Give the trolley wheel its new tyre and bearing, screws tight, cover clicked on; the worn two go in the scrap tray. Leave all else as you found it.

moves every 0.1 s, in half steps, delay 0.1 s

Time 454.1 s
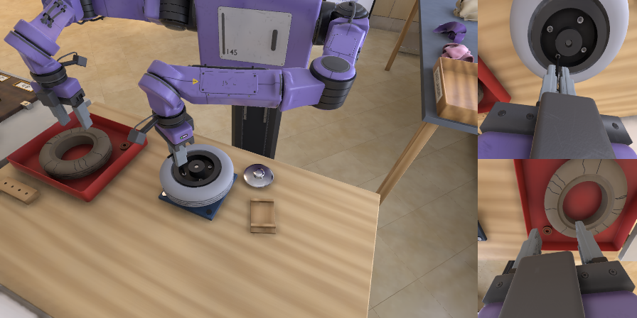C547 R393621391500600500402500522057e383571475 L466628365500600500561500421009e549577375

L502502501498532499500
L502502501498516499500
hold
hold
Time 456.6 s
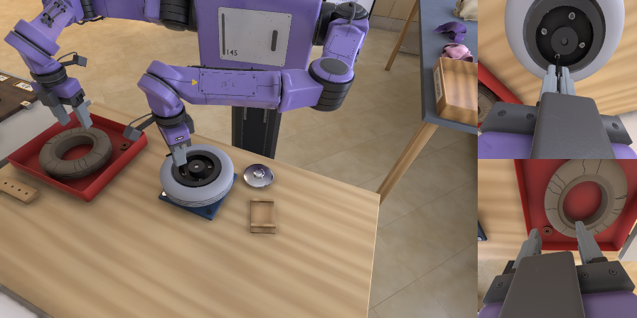C547 R394621391500600500402500522057e383571475 L466628365500600500548500412008e549578375

L503472500
hold
L500492500
hold
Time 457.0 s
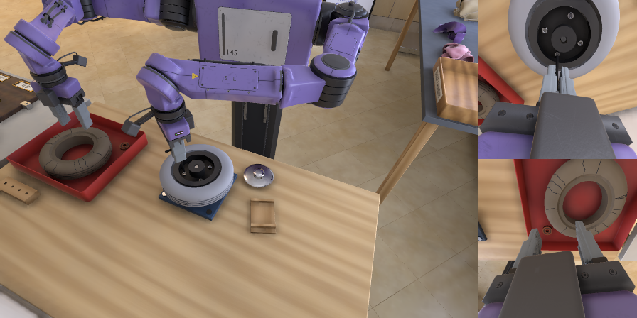C547 R394621391500600500402500522057e383571475 L466625365500600500548500412008e549576375

hold
hold
L514484500500468500500e515488493
L528470498500434500500e530470489
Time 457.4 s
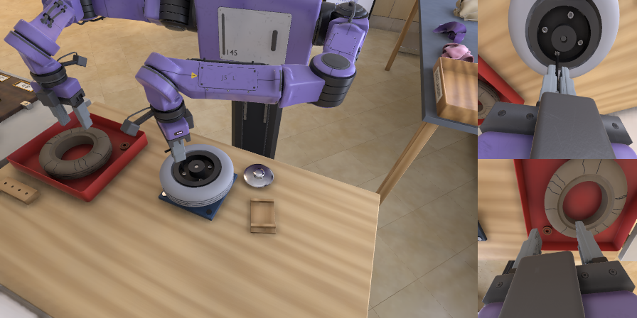C547 R393621391500600500402500522057e383571475 L466624365500600500548500412008e549576375

L544468497500400500500e548456485
L552476496502380501500e553450484
L557486496502366501500e557448486
L557490496500360500500e560442491
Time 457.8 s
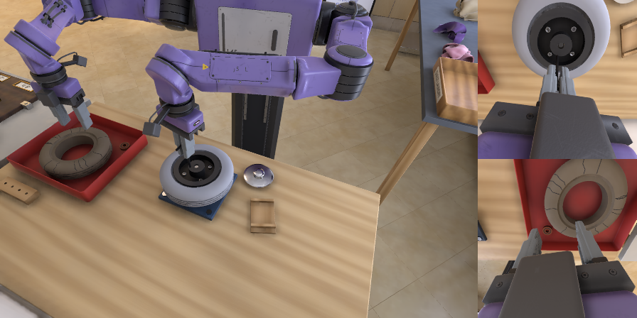C547 R394621391500600500402500522057e383571475 L472620364500600500586500448008e555570373

L558492498501358498500e555442495
L558492498501358498500e554440500
L560492496503358500500e554438504
R508500499498496499469 L560492496502358501500e554440507
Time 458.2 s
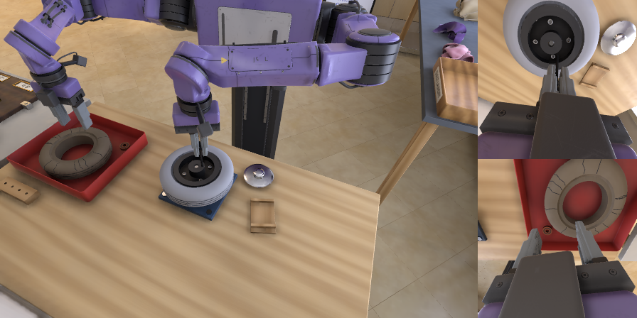C547 R393621391500600500402500522057e383571475 L481619364500600500597500522008e564561372

R548498485492480494500 L560490496500358500500e551438512
R593494470482462487500 L558490498501358498500e548440515
R628492462474448484500 L558490498501358498500e543440519
R646490457472440480500 L560492496503358500500e544440521
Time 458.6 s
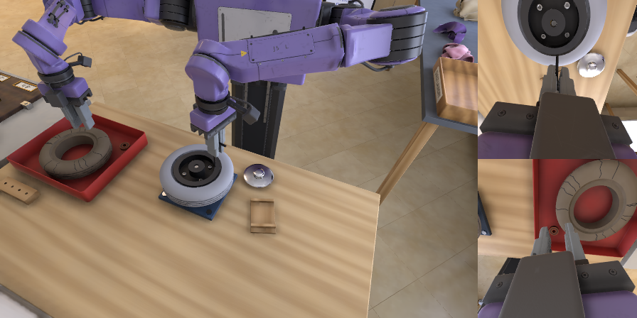C547 R402621389504600495401505510026e383571474 L490618363500600500554500584008e572552374

R655488456471438479500 L560492496500358500500e543440526
R657488455471436479500 L560492496502360501500e543442529
R659488457471436479500 L556494498508366506500e552454527
R659488457469436478500 L550496499517378514500e568472522
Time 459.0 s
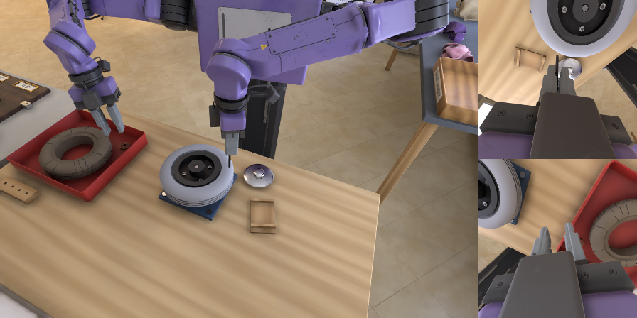C547 R425619382518597483404514476026e383568469 L499616363499600500481500598008e579542377

R661488458469436478500 L543500501527396527500e590498515
R660488459469436478500 L538504502534414539500e612524512
R660486459469436478500 L533504502537426548500e627544515
R661486460469436478500 L532504501536430553500e633556524
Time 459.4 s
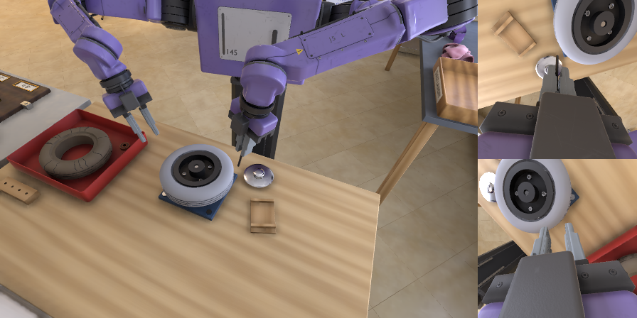C547 R450617375535591478420517442026e384564459 L506617363482598509433481571008e592540380

R660486462469436478500 L532504501536432556500e633566534
R660486462469436478500 L531502498536432556500e629572543
R657486463469436478500 L532500496536434556500
R657486463469436478500 L531500495534438552500
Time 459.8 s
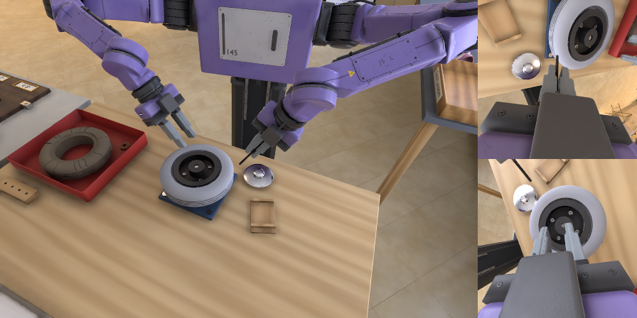C547 R475615369553583480447513416026e389562444 L511617363449585514423448536008e612549385

R658486465469436478500 L523500495524454539500
R649486467471440479500
R611490476478456482500
R562494485488474489500
